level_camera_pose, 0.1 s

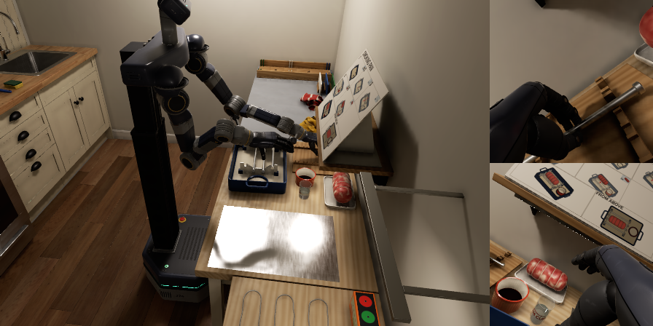R 132 739 1131, 49 85 17, 87 -49 -5, 96, tips 15 -12 123, 21 106 124, 4 106 125, -13 107 122, -28 104 102. L 385 931 1402, 42 91 -5, -90 42 12, 5, tips 15 -38 124, 23 -57 125, 6 -57 125, -10 -40 62, -21 -40 56. Base. Camera 961, 1 57 82, 100 -1 0
R533685533549585517587451495096t500500500i500500500m500500500r500500500l500500500 L596733601542591495410542512005t500500500i500500500m500500500r500500500l500500500 B500500500

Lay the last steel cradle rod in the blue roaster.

L596733601542591495410542512000t502486496i499507498m500508496r500500497l500499498
